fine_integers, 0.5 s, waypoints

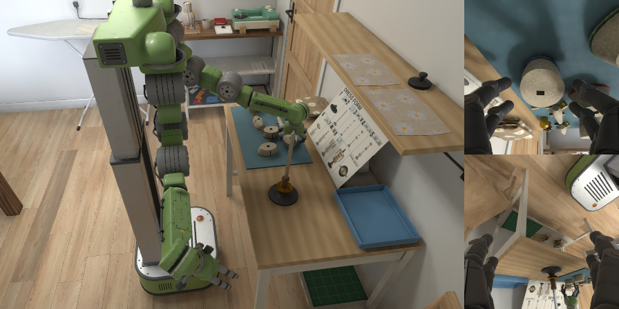R 178 -568 121, 36 37 -86, -64 76 6, 126, tips 18 -74 147, 18 74 147, -18 74 147, -18 -74 147. L 622 98 55, 12 45 -88, -96 27 1, 81, tips 19 48 146, 18 -49 147, -18 -49 146, -18 49 147. Base. Camera 154 -1090 1049, 11 74 -67, 99 -14 1
17772,-56762,12098,-8835,24855,3233,12610,1842,-7385,14667,1842,7368,14672,-1842,7368,14672,-1842,-7368,14672,62215,9792,5539,-16496,21734,4141,8110,1855,4846,14641,1843,-4864,14654,-1842,-4862,14634,-1842,4880,14665,0,0,0

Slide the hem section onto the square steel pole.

17781,-56767,12085,-8834,24854,3236,12610,1842,-7381,14669,1842,7362,14674,-1842,7362,14675,-1842,-7362,14675,62615,11056,2979,-16478,21729,4087,8127,1853,4815,14639,1842,-4896,14653,-1842,-4894,14633,-1842,4865,14648,-9,11,-1
